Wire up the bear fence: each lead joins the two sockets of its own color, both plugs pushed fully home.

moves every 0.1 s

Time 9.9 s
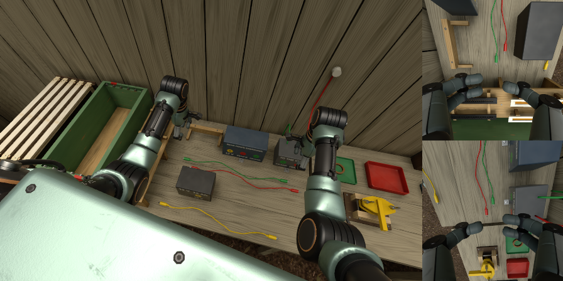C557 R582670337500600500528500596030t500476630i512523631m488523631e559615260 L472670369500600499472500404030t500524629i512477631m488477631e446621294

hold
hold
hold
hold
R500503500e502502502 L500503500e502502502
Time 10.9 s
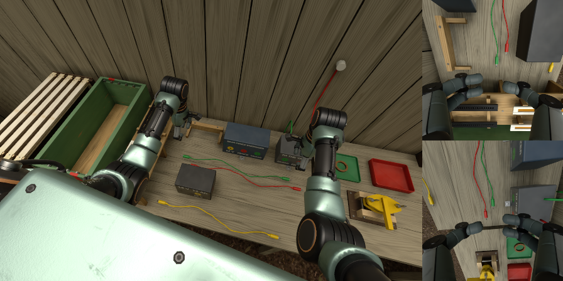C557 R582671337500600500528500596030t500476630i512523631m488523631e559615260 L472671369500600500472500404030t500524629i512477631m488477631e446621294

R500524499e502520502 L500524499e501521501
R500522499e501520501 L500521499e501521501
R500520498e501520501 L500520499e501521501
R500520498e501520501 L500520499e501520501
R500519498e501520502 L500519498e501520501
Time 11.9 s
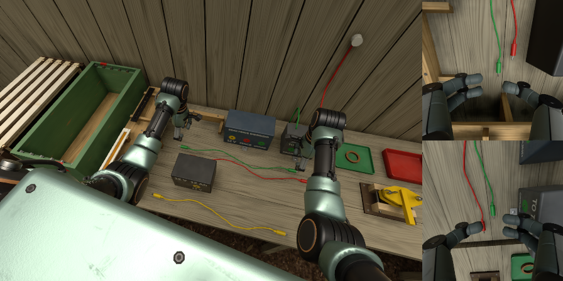C557 R582672337500600500528500596030t500476630i512523631m488523631e560615260 L472672369500600500472500404030t500524629i512477631m488477631e446621294

R500520499e501520502 L500521499e501521501
R500520499e501520501 L500520499e501520502
R500519499e501520501 L500519499e501520502
R500520499e501520501 L500519499e501521502
R500517499e501521501 L500517499e501521502
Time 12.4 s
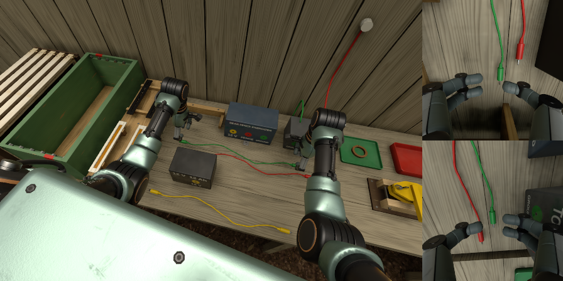C557 R582672337500600500528500596030t500476630i512523631m488523631e560615261 L472672369500600500472500404030t500524629i512477631m488477631e446621294

R500512499e500518502 L500512499e501518502
R500506499e501511502 L500506499e501511502
hold
hold
R500500498
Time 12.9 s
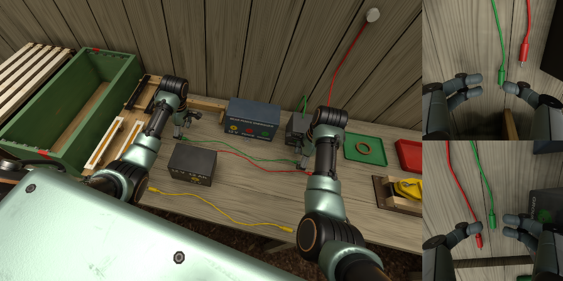C557 R582670337500600500528500596030t500476630i512523631m488523631e559615261 L472670369500600500472500404030t500524629i512477631m488477631e446621294

hold
hold
R500504499500498500500t500503499i500499499m500499499 L502502491500498500500t500498499i500501499m500501499
R500510499500496500500t500506498i500497499m500497499 L503506483501496500500t500494498i500504498m500504498
R500517498500496500500t500503499i500499499m500499499 L502516485t500498499i500502499m500502499
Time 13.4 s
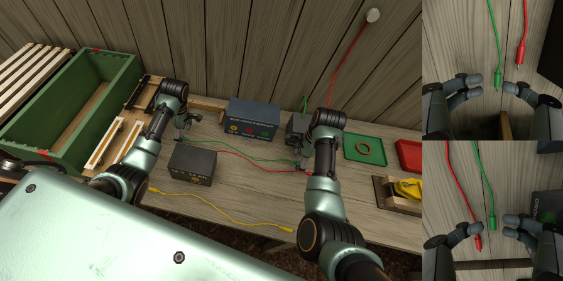C557 R582672337500600500526500597027t500479629i512522630m488522630e560615260 L473671366500600500474500403027t500522629i512478630m488478630e446622291

R500521498t500506498i500496499m500496499 L501522492t500494498i500505499m500505499
R500517499t500502501i500496501m500496501 L500519498t500498501i500504501m500504501
R500509500i500496501m500496501 L500511499
Rt500501502i500496501m500496501 L500505499t500499502i500504501m500504501
R500502498t500502501i500496501m500496501 Lt500498501i500504501m500504501
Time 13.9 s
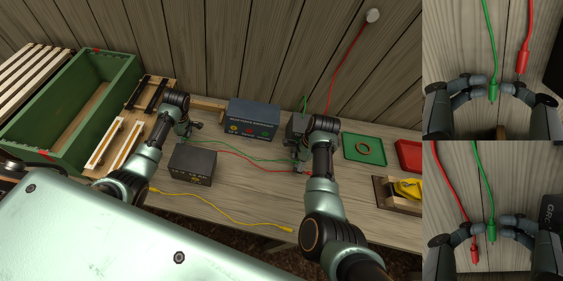C557 R582679338500600500524500597018t500482629i512517630m488517630e560615261 L473679365500600501475501403018t500518629i512483630m488483630e446623289

Rt500503500i500495500m500495500 Lt500497501i500504501m500504501
Rt500503500i500495500m500495500 Lt500497501i500504501m500504501
Rt500503500i500495500m500495500 Lt500497500i500505500m500505500
Rt500498500i500496500m500500501 Lt500501500i500505500m500502500
Ri500496500 Li500505500m500499500
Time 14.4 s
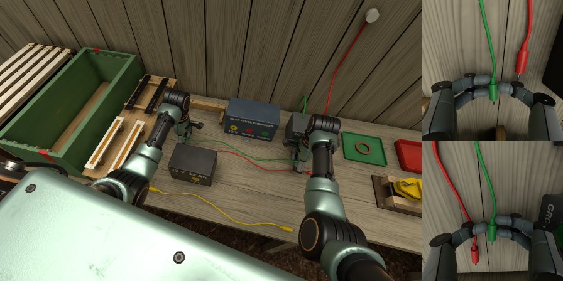C557 R582679338500600500524500597010t500485629i512511630m488512630e561615262 L473679365500600501475501403010t500515629i512489630m488488630e447623290

Rt500503498i500497499m500497499 Lt500495497i500504498m500504498
Rt500514492i500490494m500489494 Lt500485491i500510494m500512494
R500501497t500522485i500484489m500482489 L500500498t500477484i500516489m500519489
R500493497500498500500t500523483i500482488m500480488 L502492497501502500500t500477483i500518487m500520487
R500484498500494500500t500522484i500482488 L505483496503506499500t500478484
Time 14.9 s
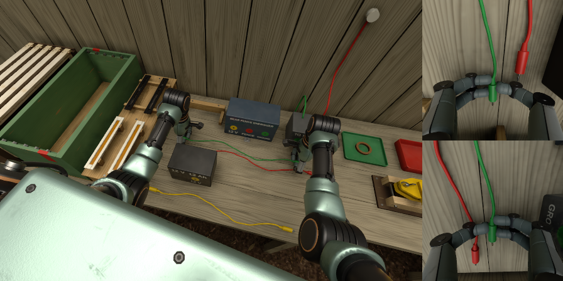C557 R582678337500600500523500597006t500487627i512509629m488511629e560615260 L473678364500600501474501403005t500512627i512491629m488489630e446624288

R500476499500489500500 L512475495506511498500t500479485i500519488m500521487
R499474498500486500500t500522484i500481488m500480487 L518473494508515497500
R499481499500484500500m500479487 L523480492508517497500t500479485
R500490499500484500500 L526488491508517496500t500478484i500520487m500522486
R501495499500484500500 L527495492508516495500
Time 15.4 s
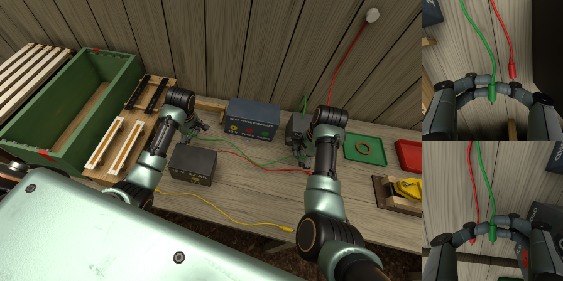C557 R582669337500600500499500600005t500488628i512509629m488511630e559615261 L483668362508599513451515414005t500511627i512491630m488488630e450626282

R500496499500484500500 L528497492508516494500
R500497499500484500500 L529498491507517494500
R500497499500484500500 L528498491507517494500
R500497499500484500500 L528498491507517493500
R500497499500484500500 L528498492507516493500
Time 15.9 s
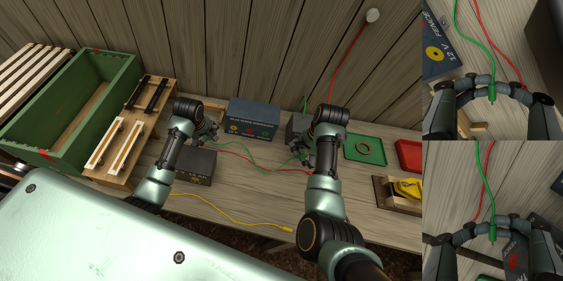C557 R582667337500600500469500595005t500488628i512509629m488511630e559615261 L498667358524595521430532436005t500511627i512491630m488488631e456628273

R499497499500484500500 L528498492506516492500
R500498499500484500500 L528498492505517492500
R500498499500484500500 L528498492505517492500
R500498499500484500500 L528498492504517492500
R500497499500484501500 L528498492504516491500
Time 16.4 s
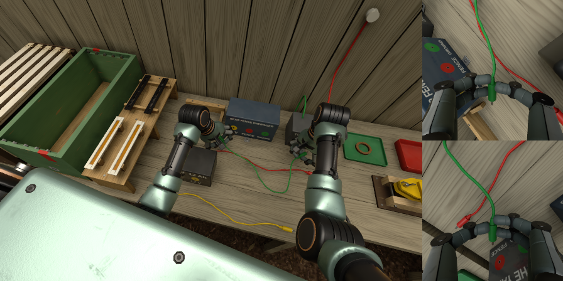C557 R582667337500600500443500582005t500488628i512509629m488511630e559614261 L514666354543588520420547462005t500511627i512491630m488488631e460628269

R499498499500484501500 L527497493503516491500
R500498499500483500500 L528498492503517491500
R499498499500484500500 L528498493502517491500
R500497499500484500500 L527498493501516490500
R500497499500484500500 L527498493501516490500
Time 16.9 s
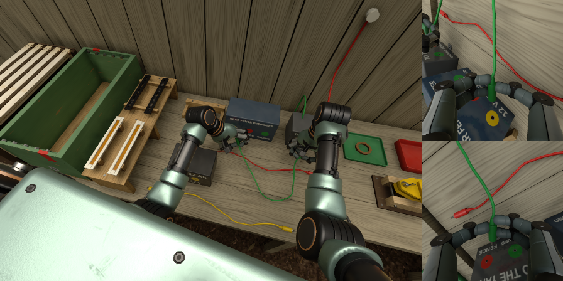C557 R582666337499600499421500562005t500488628i512509629m488511630e559614261 L529665350561579508422561489005t500511627i512491630m488488631e464627272

R500498499500484500500 L527498493501516491500
R499498499500484500500 L529498493500517490500
R499498499500484500500 L528498493500517490500
R500498499500485500500 L526498493499516491500
R500498499500487500500 L521498494499513493500
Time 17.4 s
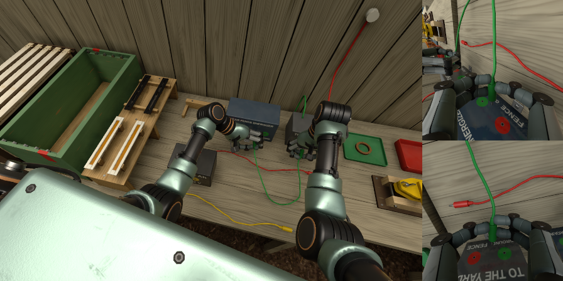C557 R582665337500600499407500536005t500488628i512509629m488511630e559614262 L544665347573567487434574511005t500511627i512491630m488488631e469623281

R500498499500491500500 L516498496499510495500
R499498499500494500500 L510499497499506497500
L506498498500503498500
L502499498500501499500
hold
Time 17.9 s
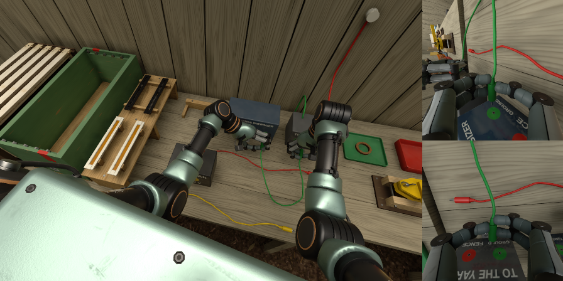C557 R582665337500600499404500527005t500488628i512509629m488511630e559614262 L549664345575563479439578516005t500511627i512491630m488488631e471621286

L500499499
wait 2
R500499499501499500500
R499501503501498500500 L501501503502501502500
R497506510502496499500 L505504509505501507500
R496507515502495499500 L507506513506501508500
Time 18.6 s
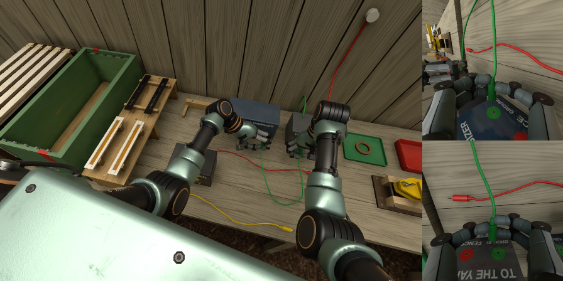C557 R581666339500600500403500524005t500488628i512509629m488511630e559613263 L550665347572567480436575519005t500511627i512491630m488488631e473619288

R498505514501496500500 L506505513504501505500
R500502510 L503503509502500502500
R501500506 L501501505
R501499502501500500500 L501499502
hold
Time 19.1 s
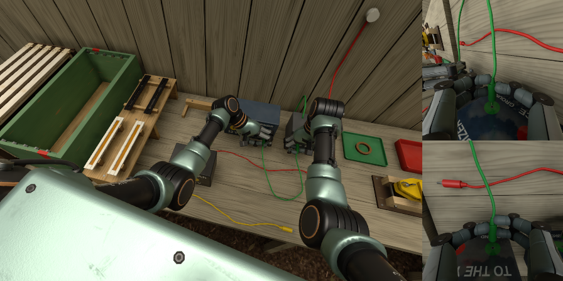C557 R581668344500600501402500521005t500488628i512509629m488511630e560610266 L552667352569571482433571523005t500511627i512491630m488488631e476616291

hold
hold
R499499500
R500498501 L500499501
R500498503 L501499503
R501499505 L501499505
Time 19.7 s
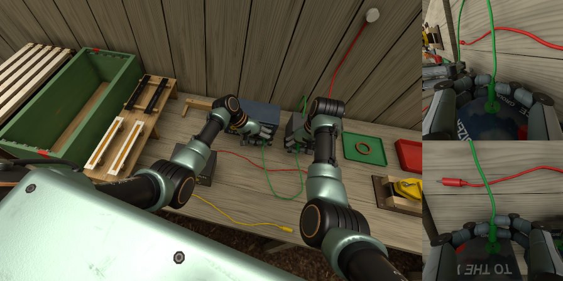C557 R581668345500600502402500520005t500488628i512509629m488511630e561610267 L553667353569571482433571522005t500511627i512491630m488488631e476615293

R502499507 L501499507
R502498507 L501499507
L501498506
L501498505
hold
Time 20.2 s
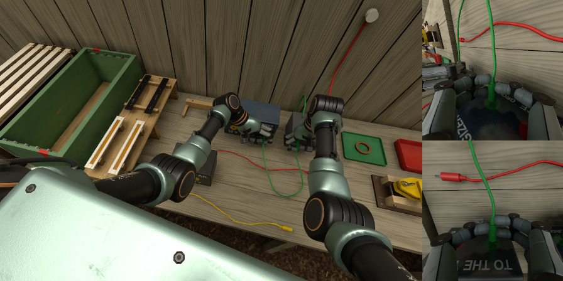C557 R582668348500600501402500521005t500488628i512509629m488511630e562607270 L553668356569571483433571523005t500511627i512491630m488488631e476614296

hold
hold
R501498503 L501498505
R502498506 L501497508
R502497509 L501497510
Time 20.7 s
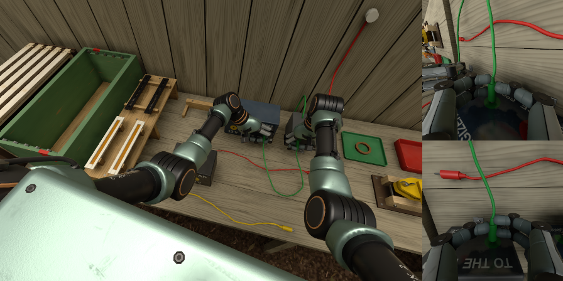C557 R582668349500600501402500520005t500488628i512509630m488511630e563606271 L553668356568571482433571522005t500511627i512491631m488488631e477613298

R503497510 L502497512
R503497510 L502497512
hold
hold
hold
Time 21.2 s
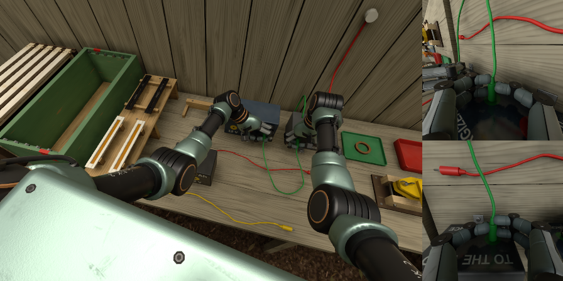C557 R583668351500600501402500520005t500488628i512509630m488511630e564604274 L554668358569571482433571522005t500511627i512491631m488488631e477612300

hold
R501498504 L501497505
R500498502 L500498503
R500498500 L500498500
R499499498 L499498498
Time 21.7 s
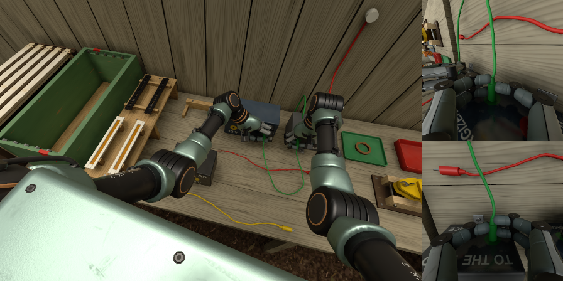C557 R583668350500600501402500520005t500488628i512509630m488511630e564605272 L554667357569571483433571522005t500511627i512491631m488488631e477613298

hold
hold
R500499499t500522483i500480487 L499499499i500521486
R500499500501499500500t500515490i500487492m500485491 L499499500t500485490i500513491m500515490
Rt500500499i500502498m500500497 Lt500500498i500499497m500501496
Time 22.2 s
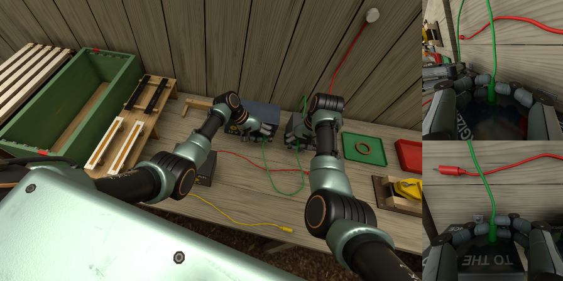C557 R582668349500600502402499520006t500488628i512509630m488511630e563606271 L553667356569571483433571522005t500512627i512490631m488488631e476613297

Rt500490502i500513501m500510500 Lt500511503i500488500m500490499
Rt500487503i500515501m500512500 Lt500514504i500486500m500488500
R500497499t500487503i500513501m500512501 L498498499t500514505i500486501m500488501
R500488496500502500500t500494500i500506500m500506500 L491491500500499500500t500506501i500494501m500495501
R500480494500504500500t500499499i500501500m500501500 L482484500500498501500t500501499
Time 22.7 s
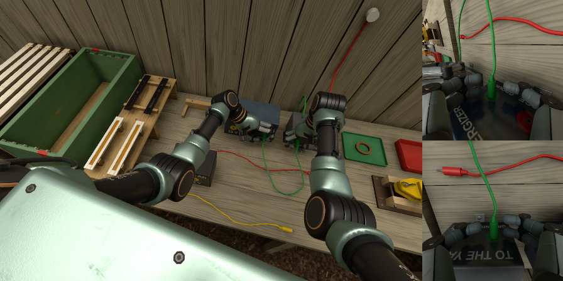C557 R583665349500600503402499522033t500475630i512524630m488524630e562607270 L551665357569571484432570522033t500526631i512476631m488476631e475614296

R500481491499509500500 L474482499500492503500t500498498i500501500m500501500
R501487489499515500500t500501500 L469483499501486505500
R502493487500518500500 L469487498501483507500
R503496487500519500500 L473490498500482507500
R504499487499519501500 L474492499499481507500
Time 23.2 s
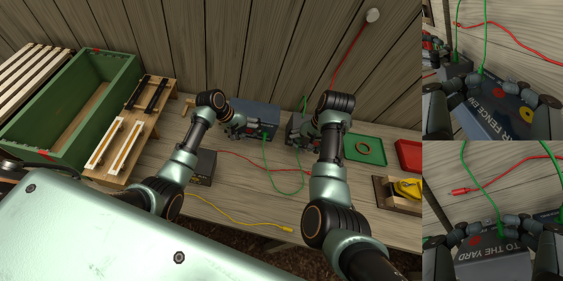C557 R584660343501600502412500548031t500476630i512523630m488523630e561610266 L536659357563578502422563502030t500524629i512477631m488477631e469622284

R504499488499518501500 L475493500499482507500
R503501488500519500500 L474494500498482508500
R503501488500519500500 L473493499498482508500
R504501488500518500500 L474493499497482507500
R504501489500518500500 L475493499497482507500
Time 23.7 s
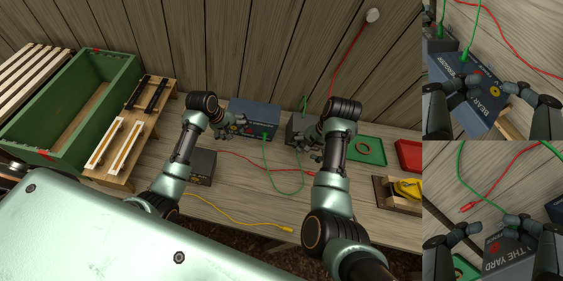C557 R586661338500600502434499575031t500476630i512523630m488523630e562614262 L522656358548586517419551473030t500524629i512477631m488477631e466625276

R504502489500519500500 L475494499497482507500
R504502490500519500500 L476493500496482506500
R503503490500518501500 L476493500496482506500
R503503490500518501500 L476493500496482506500
R503503491500519500500 L476494499496482506500
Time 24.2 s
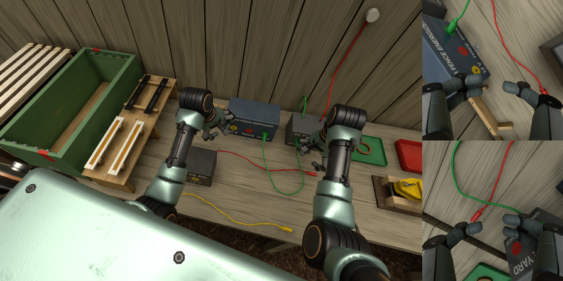C557 R588663333500600502463499593031t500476630i512523630m488523630e562617258 L508653358531592524428540444030t500524629i512477631m488477631e465626273

R504504491499519500500 L477493499495481505500t500501500i500499500m500499500
R504505492499518500500 L477493499495481505500
R503505492500519500500 L477493500495481505500
R502505493500519500500 L477494500494482504500
R503505492499519500500 L476493500494482503500
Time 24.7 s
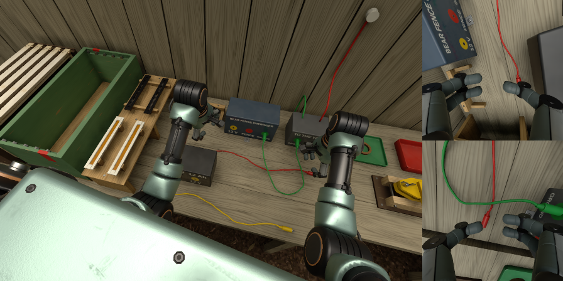C557 R590666329500600500497500600031t500476630i512523630m488523630e563619255 L496650358515596523449528419032t500525629i512476631m488476631e462626276

R503506492499518500500 L476493500493482503500
R503506492500518500500 L476493500493482503500
R502504494500514500500 L481495500495486502500
R501502495500510500500 L486496500497490501500
R501500496500506500500 L492497500498494501500
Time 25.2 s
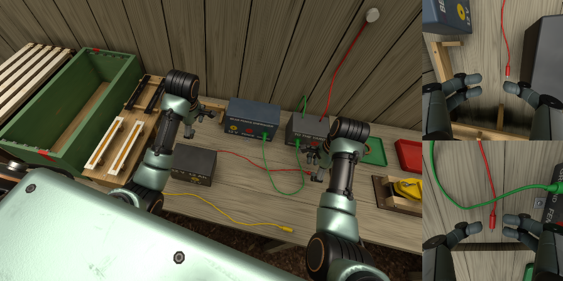C557 R591669326500600500522500598031t500476630i512523630m488523630e564620252 L486647358507598517470518406032t500525629i512476631m488476631e456626282

R501500497500503500500 L496498499498497500500
L499499499499499500500
hold
hold
L499499499
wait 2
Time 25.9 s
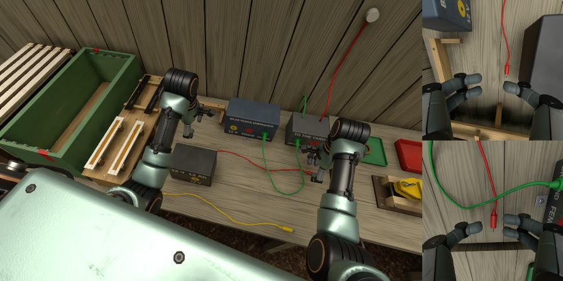C557 R591669326500600500524500597031t500476630i512523630m488523630e564620251 L485647359506599516472517406032t500525629i512476631m488476631e455625283

R499499500
hold
hold
hold
L495496501500504500500
L489494503500509500500
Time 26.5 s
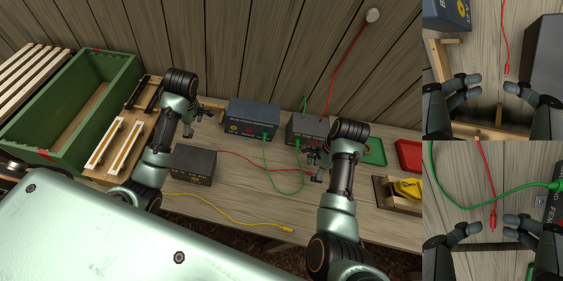C557 R591669326500600500524500597031t500476630i512523630m488523630e564620252 L484647359507599516470517406032t500525629i512476631m488476631e454625284

L484496504499513501500
L481500504498516501500
L479504504498516502500
L479508504498515503500
L483514501495514504500
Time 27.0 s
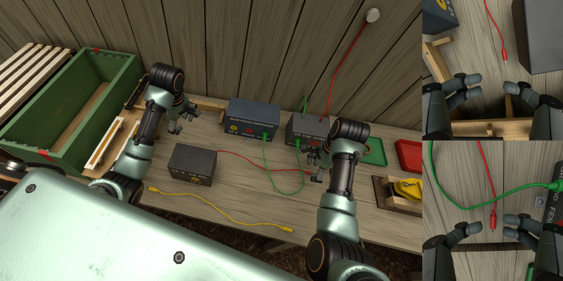C557 R591669326500600500524500597031t500476630i512523630m488523630e564620252 L475648361507599511446513417032t500525629i512476631m488476631e442624289

R500499499 L488521497492512504500
L497531493493506505500
L503538491495500505500
L504534492
L502524496500499501500
